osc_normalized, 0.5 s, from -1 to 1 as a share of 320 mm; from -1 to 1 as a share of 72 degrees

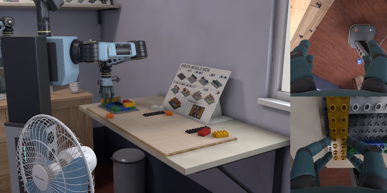R 427 -142 57, -1 -1 -100, -65 -76 1, 24, tips 19 -20 130, 19 21 131, -19 22 130, -19 -19 131. L 283 421 298, 0 0 -100, 0 -100 0, 112, tips 19 66 131, 19 -66 131, -19 -66 131, -19 66 131. Base. Camera -1366 -996 510, 92 31 -22, 32 -95 -1

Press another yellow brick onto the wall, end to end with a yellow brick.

[0.004, -0.001, 0.057, 0.000, 0.000, 0.000, 0.36, 0.000, -0.100, 0.034, 0.000, 0.150, 0.070, 0.000, 0.141, 0.063, 0.000, -0.144, 0.066, 0.005, 0.000, -0.001, 0.000, 0.000, 0.000, -1.00, 0.000, 0.000, 0.000, 0.000, 0.000, 0.000, 0.000, 0.000, 0.000, 0.000, 0.000, 0.000, 0.000, 0.000, 0.000]
